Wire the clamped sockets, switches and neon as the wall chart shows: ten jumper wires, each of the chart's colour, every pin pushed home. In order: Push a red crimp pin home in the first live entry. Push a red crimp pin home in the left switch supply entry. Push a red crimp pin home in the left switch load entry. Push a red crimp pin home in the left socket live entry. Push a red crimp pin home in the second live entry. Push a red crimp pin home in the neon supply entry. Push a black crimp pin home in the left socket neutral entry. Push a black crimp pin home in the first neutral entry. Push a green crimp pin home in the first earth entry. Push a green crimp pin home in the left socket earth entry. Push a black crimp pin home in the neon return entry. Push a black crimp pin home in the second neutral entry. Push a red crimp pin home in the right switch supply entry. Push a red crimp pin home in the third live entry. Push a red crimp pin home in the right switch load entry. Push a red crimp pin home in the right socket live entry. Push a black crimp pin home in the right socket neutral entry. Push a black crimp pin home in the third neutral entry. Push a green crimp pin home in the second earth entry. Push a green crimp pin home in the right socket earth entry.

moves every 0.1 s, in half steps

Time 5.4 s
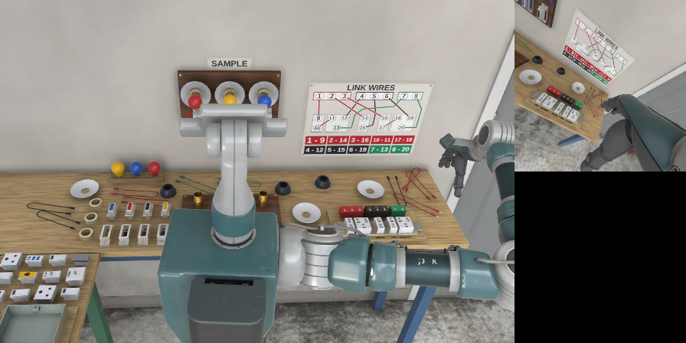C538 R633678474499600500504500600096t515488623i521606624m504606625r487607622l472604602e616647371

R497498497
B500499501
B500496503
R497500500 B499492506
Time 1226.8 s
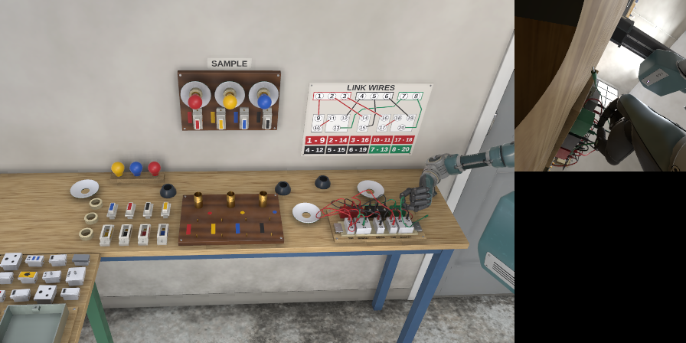C538 R631748524404517477522492403000t515539607i519553610m507546562r490543556l478542550e722689520

R500506497499500499500
R500506497
R500508497
hold
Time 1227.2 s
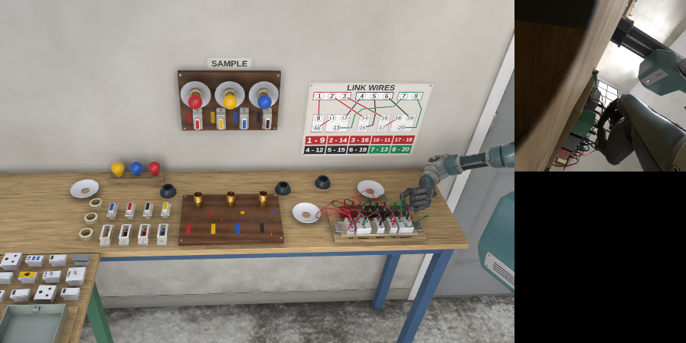C538 R631748524404518477522491403000t514540607i519553610m507546562r490543556l478542550e721690520

hold
hold
hold
R500502497t508525480i507475477m500499501r500500501l500500501
R500500497501500499500t506515490i504486488m500499505r500499504l500500503
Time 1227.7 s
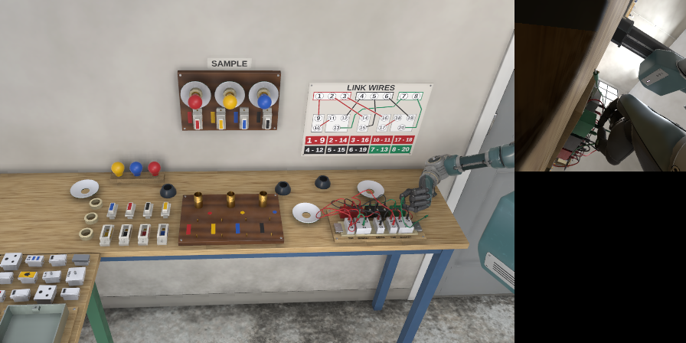C538 R631749524404518477522491403000t514540607i519553610m507546562r490543556l478542550e721690520

R499496496504500487500t504501497i501500496m500499507r500498509l501498507
R497492497507498473500t503496499i499506498m499499509r500499506l501498505e499466513
R497488497510496459500t503495500e499446516
R497484497511496449500t502496501i499505500m500499504r500500502l500500502e489438520
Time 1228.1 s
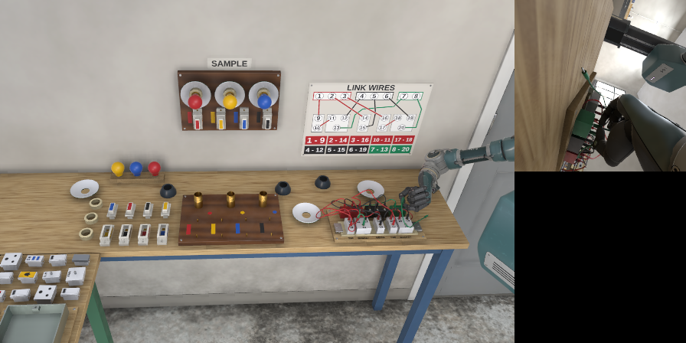C538 R630748524409535476522492403000t517536606i518558607m506544572r490541563l479540557e722683522

R494484497515496439500t501498501i500502501m500500502e480428520
R494484497518494433500i500500501e461426523
R491486497518494431500t500501500i500499500r500499501l500500501e442426522
R491488497516496429500r500499501e425428519
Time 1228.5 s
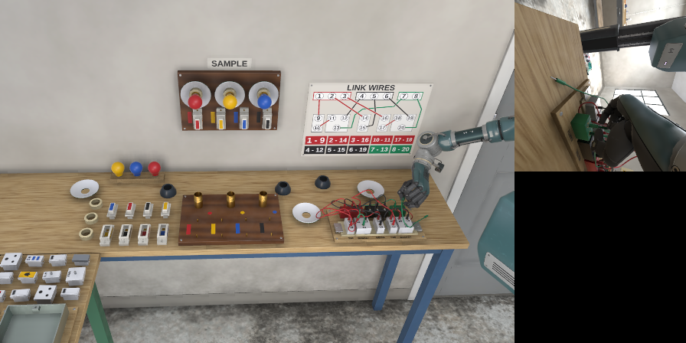C538 R631747524436575480523493403002t518535607i518559608m506543574r490541565l478540558e714668527

R494490497516496429500
R494492497516496429500l501500501e411462508
R494494497515498436500e419482502
R496496496512498448500e431498499
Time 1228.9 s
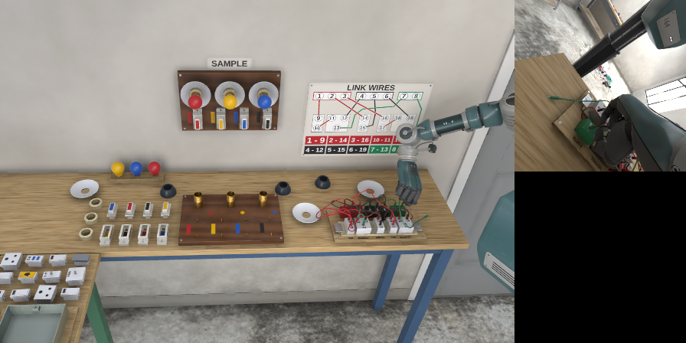C538 R631747525481598489522494403001t518536606i518559608m506543574r490540566l479539559e696659529

R497498497510498462500
R499500496505498475500
R499500496504500487500
hold
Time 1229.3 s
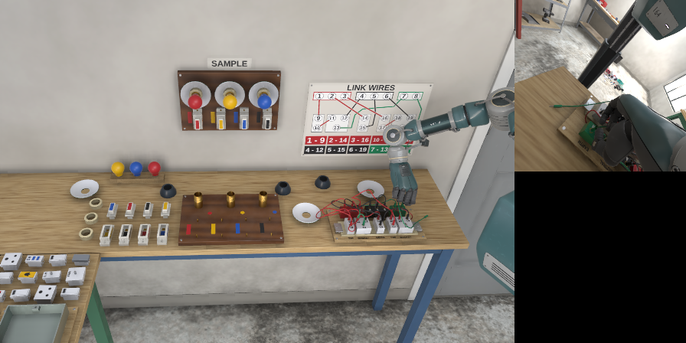C538 R631746525501600495522494403001t518536606i518559608m506543574r490540566l479540559e688658528

hold
hold
hold
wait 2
R500502497t499504500i500495500
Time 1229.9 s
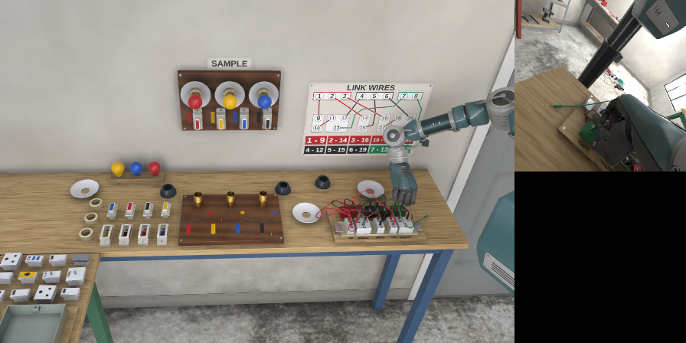C538 R631747525501600495522495403001t518536606i518559608m506543574r490540566l479540559e688658528

R501506499
Ri501495500
Rt500503500i501495500
hold
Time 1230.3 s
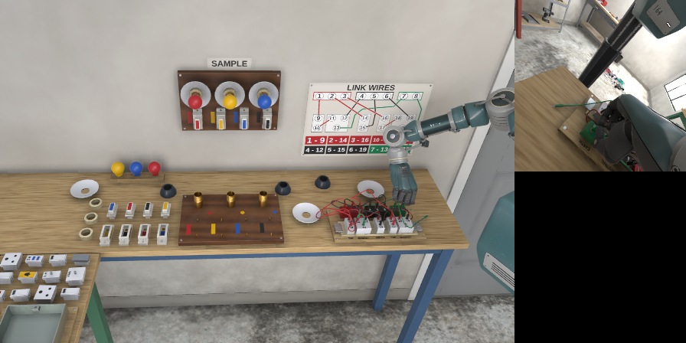C538 R632747525501600495522495403000t517539607i519554608m506543574r490540566l479540559e687658528

R500502497t500504500i500495499
R500504497t500505499i500499499
R500508497t500501499i500498499
R500518497t502511493i503489493m500500499r500500499l500500499
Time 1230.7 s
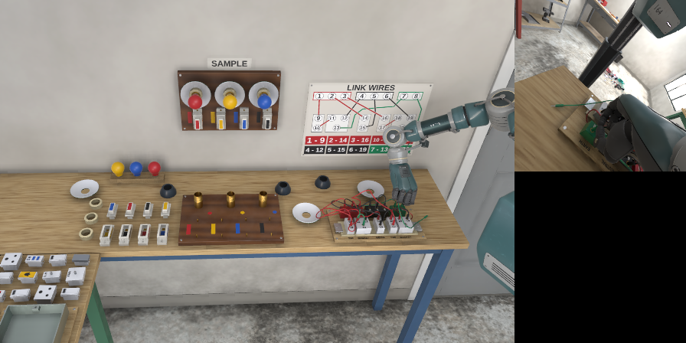C538 R632748525501600495522495403000t517541607i519553608m506543574r490540566l479540559e687659528

R500526497t504520485i505480485m500500497r500500497l500500497
R500530497t505526478i506475479m500500497
R501532499t505526479m500500497r500500497l501500497
R503532497m500500497r500500497
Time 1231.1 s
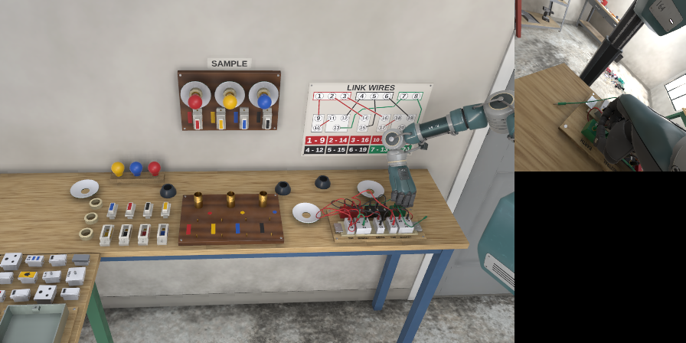C538 R631750525501600495522495403000t517542605i519553606m506544570r490540563l479540556e686660528

Rt505525481i506475481m500500497l501501498
Ri506475482m500500497r500500497l500500498
Rm500500497l500500498
Rm500500497r500501497l500500498
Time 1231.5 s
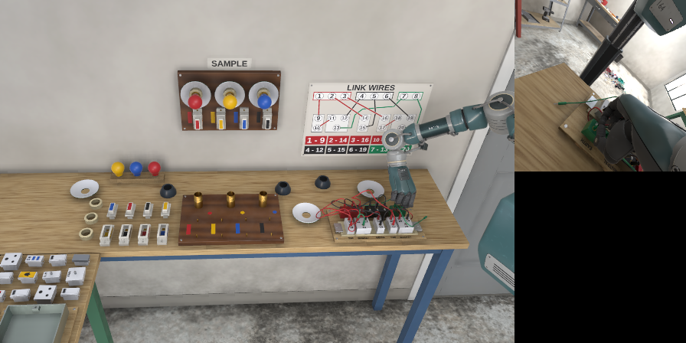C538 R631750525501600495522495403000t517542604i519554605m506544566r490540559l479540553e686661528

R504530499m500500497l500501498
R504532499
Rm500501498r499501498l500501499
Rl500501499
Rr500501499
Rr500502499
R503528497t505524483
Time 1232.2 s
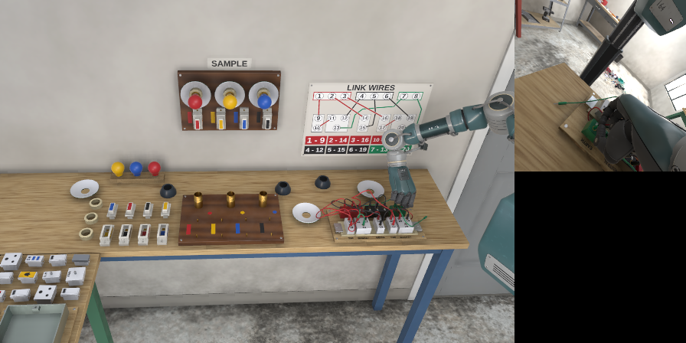C538 R631750525501600495522495403000t517542604i519554605m506545563r490543556l478542551e686661528

R503516497
R503502497
R503496497t505524482
R501494496t505525481
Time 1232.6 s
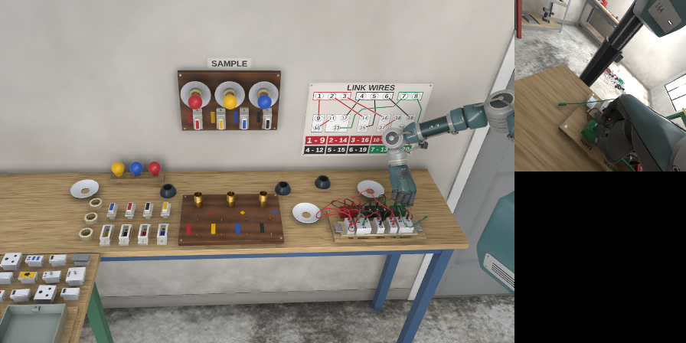C538 R631749525501600495522495403000t517542606i519553607m506545563r490543556l478542551e687660528

R501496496t505525480i506475480
Rt505525479
Ri506475479
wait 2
Rt504518485i505482486m500500502r500499502l500499501
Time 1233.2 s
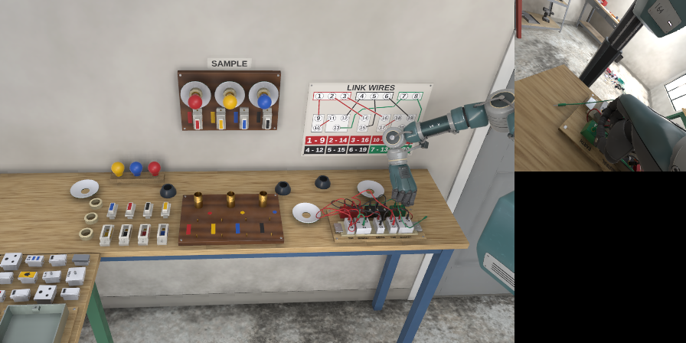C538 R632748525501600495522495403000t517542606i519553608m506545563r490543556l478542551e687659528

Rt501504495i501496495m500499506r500499503l501498505
Rt500493500i499507500m500499509r500498508
Rt501491500i499509500m500499508r500499505l501498506
Rt500490502i498509502m500500505l500499504
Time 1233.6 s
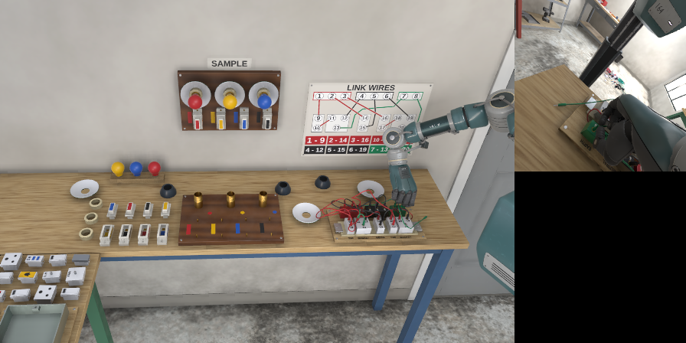C538 R632749525501600495522495403000t517537605i518558607m507543571r490541562l479539557e687659528

Rt500495501i499504501m500500503r500500502l500500502
Rt500499500m500500503l500500502
R500498497t500501500i500499500r500500502
R500486497500498500500m499501502r500500502
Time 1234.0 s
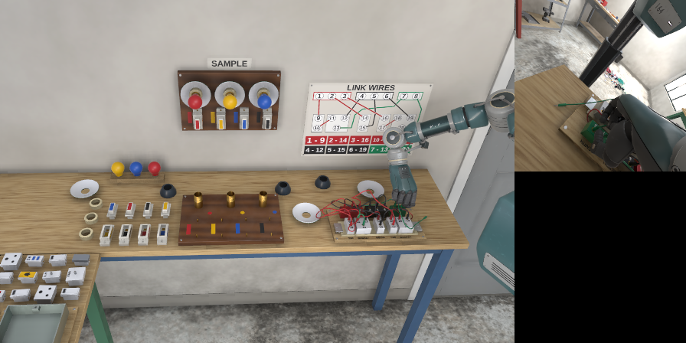C538 R632748525501600495522495403005t518532606i518562608m507543575r490541565l479539560e687659528

R503472497500494500500
R511460494500486503500r500499501
R521454493497474506500m500500499
R531460494497462509500
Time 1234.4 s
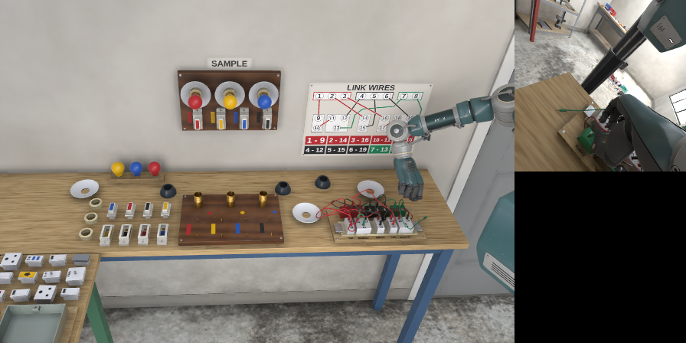C538 R635740524499600494536494407005t518533607i518562608m506544575r490540566l479539560e690655528

R537474494496454510500
R538488493494450509500
R538496493493450507500e506492500
R535502493492450509500
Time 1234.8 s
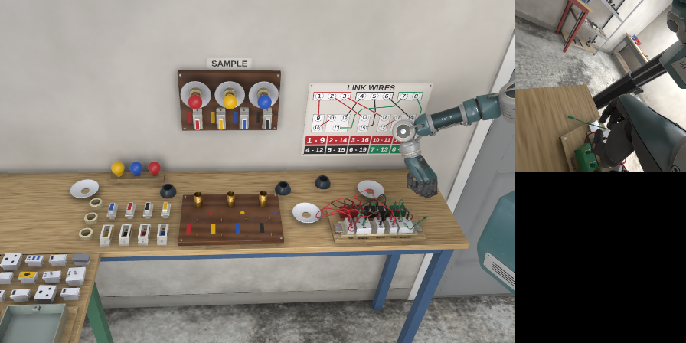C538 R643738523495599488566494426005t518533607i518561608m506544575r490540566l479539560e694652528

R535506493492452509500
R537512491490452507500
R535512493490452507500
R530512493492456506500
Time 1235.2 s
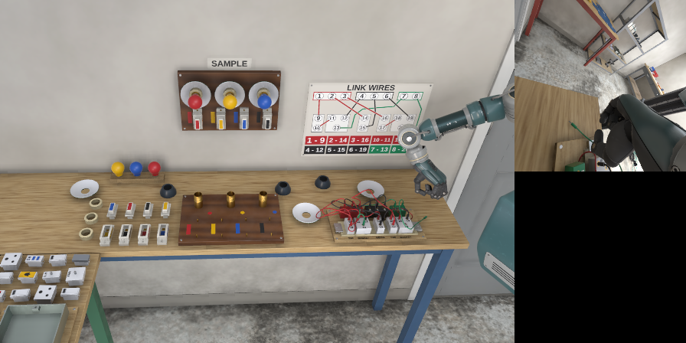C538 R651740522494598479588495454005t518533607i518561608m506544575r490540566l479539560e697652528

R524510493492464503500
R517508494493474501500
R513506496496482501500
hold
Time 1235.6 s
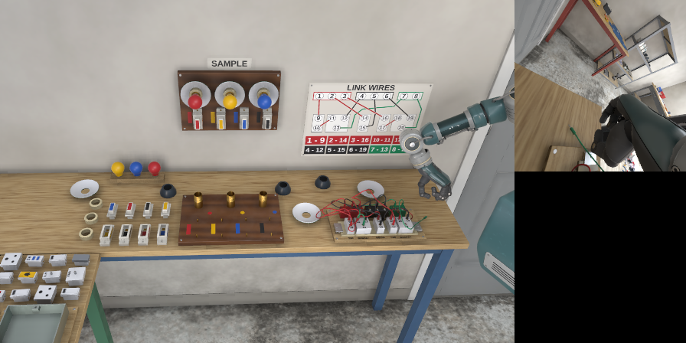C538 R654741521497596473595495470005t518533607i518561608m506544575r490540566l479539560e698653528

hold
R499498499501500499500
hold
hold
